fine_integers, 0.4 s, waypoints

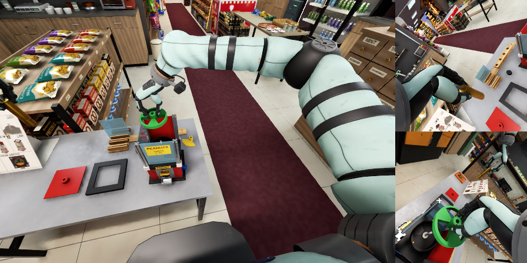R 479 51 356, 0 0 -100, 7 100 0, 14, tips 12 24 104, 18 51 106, 3 49 105. L 500 399 432, 0 0 -100, -97 26 0, 12, tips 13 -26 105, 18 -52 105, 3 -49 105. Base. Head -12 45. Camera 107 -16 670, 64 -15 -75, -21 -98 1
47922,5098,35611,-1172,-31356,-30,1374,1210,2367,10444,1795,5132,10555,322,4869,10517,50037,39900,43246,-19102,24928,52,1228,1321,-2569,10489,1804,-5196,10535,344,-4919,10519,0,0,0,-2085,7865

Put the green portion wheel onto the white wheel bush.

47953,5147,24428,-1303,-31394,37,0,1299,3378,10161,1714,4202,10212,344,4730,10476,50046,39934,43285,-19108,24937,48,0,1546,-4027,9996,1685,-3937,10058,312,-4755,10389,2,8,1,-2058,7865
